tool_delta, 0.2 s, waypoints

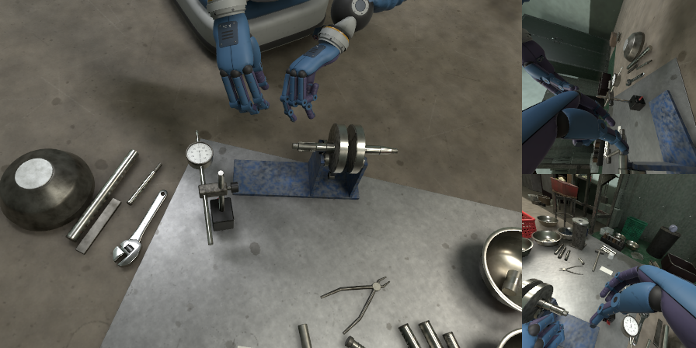R 45 546 481, 40 91 -4, -11 0 -99, 35, tips 15 17 144, 23 66 143, 6 66 142, -11 67 137. L 145 659 527, 4 82 -57, 86 26 44, 21, tips 15 -15 144, 15 -66 143, 7 -37 77, -8 -32 70. Camera 865, 7 87 49, 100 -8 0

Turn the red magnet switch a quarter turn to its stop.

R500500500500500500499t500500500i500500500m500501500 L524478517504492515497t499499500i500500500m500501501r500500500
